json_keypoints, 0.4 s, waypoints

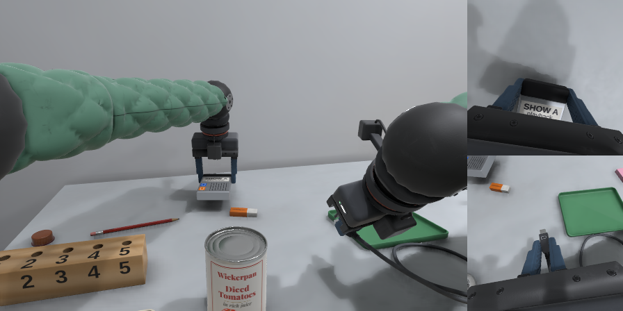R 643 -127 878, 63 -22 -75, -15 -98 15, 15. L 1016 -47 846, 18 -8 -98, -43 -90 0, 74. Camera 346 196 1101, 89 -38 -26, -40 -92 -1
{"right": {"points": [567.6, -101.2, 967.0, 645.9, -110.5, 874.9, 640.6, -144.2, 880.3]}, "left": {"points": [994.4, -36.9, 963.3, 996.2, -89.5, 845.7, 1036.5, -4.4, 845.9]}}

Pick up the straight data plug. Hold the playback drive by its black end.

{"right": {"points": [571.1, -83.1, 976.9, 645.8, -110.4, 886.5, 641.8, -129.5, 891.2]}, "left": {"points": [954.0, -61.1, 999.7, 963.8, -103.9, 880.4, 966.9, -19.7, 880.2]}}
